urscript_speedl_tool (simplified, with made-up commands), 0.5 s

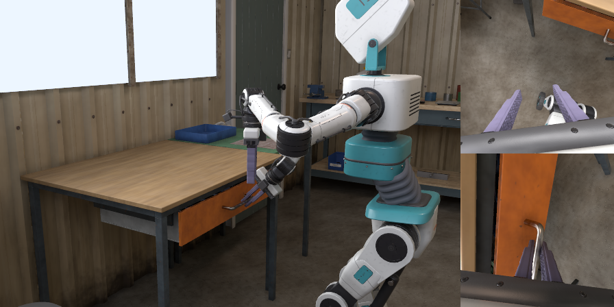R 68 625 1853, -60 71 37, 61 70 -37, 14. L 71 396 1435, -1 100 0, 12 0 99, 70. Base. Camera 1303, 0 22 98, 100 0 0

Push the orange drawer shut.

right: speedl(in_tool([0.000, -0.001, 0.000, 0.00, 0.00, 0.00]), a=5)
right: rq_move(184)
left: speedl(in_tool([0.000, 0.000, 0.000, 0.00, 0.00, 0.00]), a=5)
left: rq_move(115)
set_base([0.000, 0.000, 0.000])
